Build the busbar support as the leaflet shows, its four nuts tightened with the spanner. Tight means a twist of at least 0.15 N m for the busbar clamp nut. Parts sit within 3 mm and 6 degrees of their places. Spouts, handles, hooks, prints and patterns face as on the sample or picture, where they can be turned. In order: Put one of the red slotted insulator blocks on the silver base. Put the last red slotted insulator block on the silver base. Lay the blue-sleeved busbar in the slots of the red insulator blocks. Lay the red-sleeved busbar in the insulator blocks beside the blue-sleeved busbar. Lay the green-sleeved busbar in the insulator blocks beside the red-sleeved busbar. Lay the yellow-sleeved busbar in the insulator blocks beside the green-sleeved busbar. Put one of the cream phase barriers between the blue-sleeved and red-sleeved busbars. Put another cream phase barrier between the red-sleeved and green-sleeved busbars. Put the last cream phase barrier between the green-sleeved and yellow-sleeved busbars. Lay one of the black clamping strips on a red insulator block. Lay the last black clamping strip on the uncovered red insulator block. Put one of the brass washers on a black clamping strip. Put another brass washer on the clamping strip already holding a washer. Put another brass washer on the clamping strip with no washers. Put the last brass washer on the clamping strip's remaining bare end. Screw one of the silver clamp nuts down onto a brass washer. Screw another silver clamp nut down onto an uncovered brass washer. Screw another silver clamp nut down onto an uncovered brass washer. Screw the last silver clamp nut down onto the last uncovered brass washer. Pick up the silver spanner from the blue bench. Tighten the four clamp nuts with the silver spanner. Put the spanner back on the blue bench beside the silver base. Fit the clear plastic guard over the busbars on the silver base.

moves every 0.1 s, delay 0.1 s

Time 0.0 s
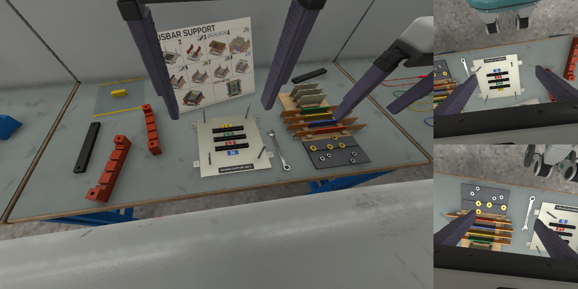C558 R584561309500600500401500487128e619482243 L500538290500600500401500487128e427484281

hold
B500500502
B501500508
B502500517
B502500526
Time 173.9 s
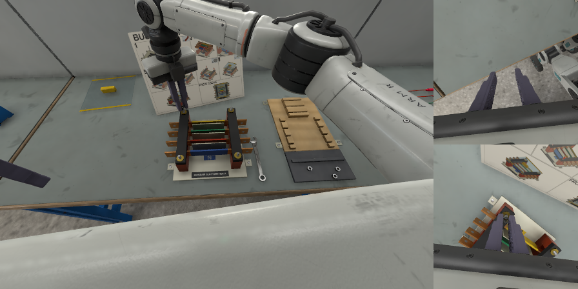C558 R469591345500600500584500554012e534529308 L394581278500600500596500473041e361529212

hold
R501501501
R501503501
R501504501
R500505500
R500505500
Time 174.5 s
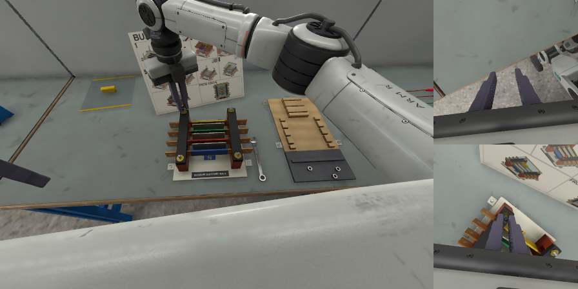C558 R470592346500600500585500553012e534530308 L394581278500600500596500473041e361529212

R500505500
R500505500
R500505500
R500503500
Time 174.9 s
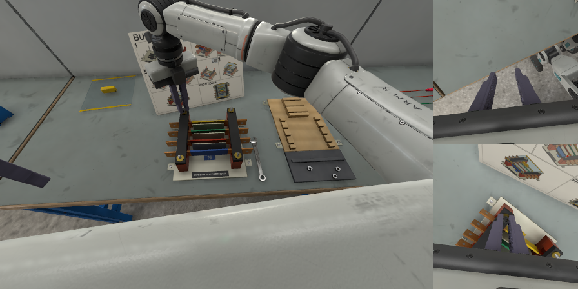C558 R470594346500600500585500553012e534531308 L394581278500600500596500473041e361529212

hold
hold
R500500500500524500500
R500500500500548500500e501498500
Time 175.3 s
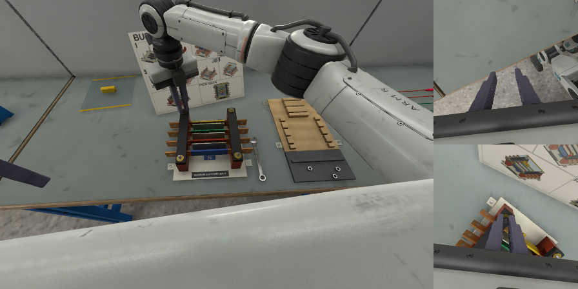C558 R469595346500600500585500553012e535531308 L394581278500600500596500473041e361529212

R501500500500556500500
R501500500500556500500
R501500500500557500500
R501500500500557500500e498499501
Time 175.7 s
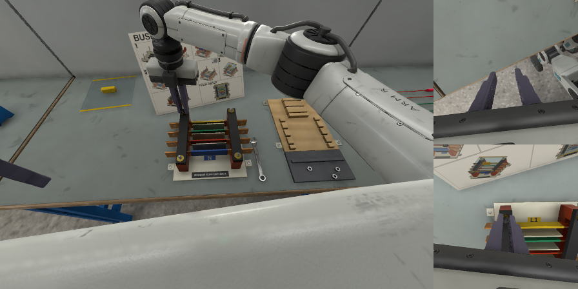C558 R470595346500600500597500477012e535532308 L394582278500600500596500473041e361529212

R501500500500557500500
R501500500500557500500
R501500500499557500500
R501500500500557500500e499499500
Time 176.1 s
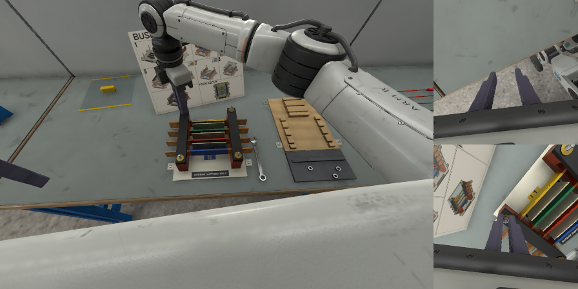C558 R470595346500600501545501411012e535532308 L394581278500600500596500473041e361529212

R501500500500557500500
R501500500500557500500
R501500500500557500500
R501500500500557500500
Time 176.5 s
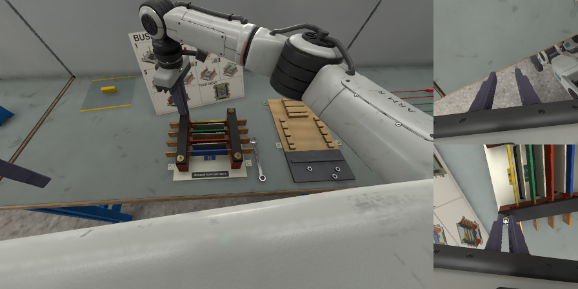C558 R470596346500600500461500408012e534533308 L394582278500600500596500473041e361529212

R501500500500557500500e500501500
R501500500500557500500
R501500500500557500500
R501500500500557500500e501501500
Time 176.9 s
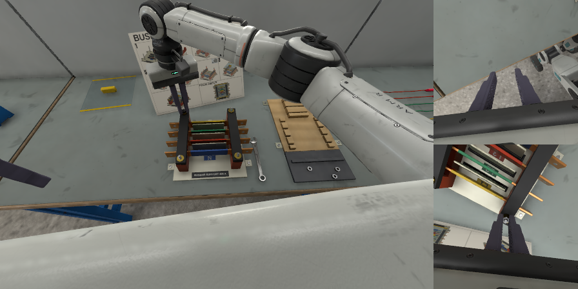C558 R469596346500600500404500471012e534534307 L394582278500600500596500473041e361529212

R501500500500557500500
R501500500500557500500
R501500500500557500500e501501500
R500500500500556500500
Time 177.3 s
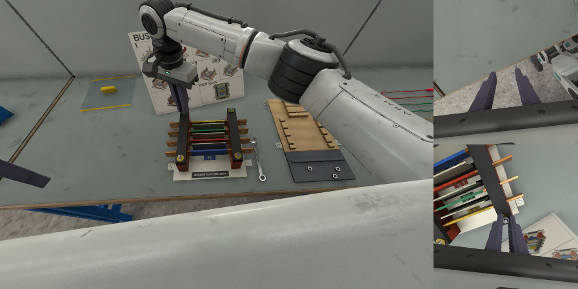C558 R470595346500600500417500555012e534535307 L394582278500600500596500473041e361529212

R500500500500556500500
R500500500500553500510
R501500500500533500508e502500500
R501500500500512500500
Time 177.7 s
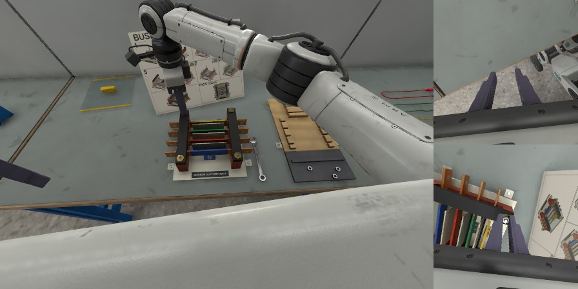C558 R469595346500600500486500599012e533536307 L394581278500600500596500473041e361529212

R501500500500502500500
hold
hold
R499500500500496500500
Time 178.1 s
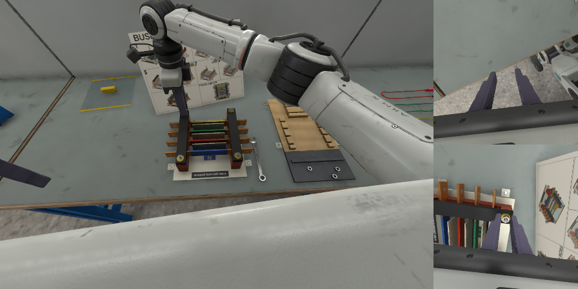C558 R470596346500600500496500600020e534536307 L394582278500600500596500473041e361529212

R499500500500476500500
R500500500500456500500
R500500500500447500500
R500500500500446500500e501494501
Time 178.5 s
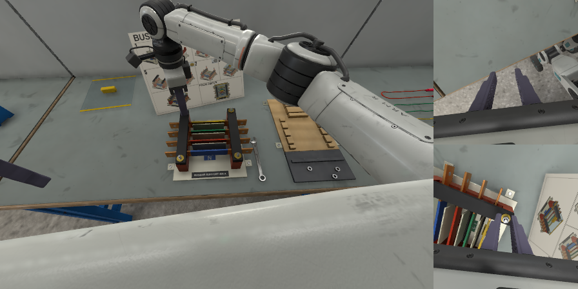C558 R470596346500600500462500592020e534535307 L394582278500600500596500473041e361529212

R500500500500446500500
R500500500500445500500
R500500500500445500500
R500500500500445500500
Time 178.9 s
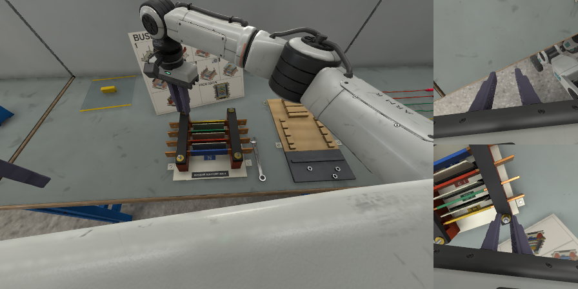C558 R470596346500600500406500534020e534534308 L394582278500600500596500473041e361529212

R500500500500446500500
R500500500500446499500e500496499
R500500500500445499500
R500500500500445500500
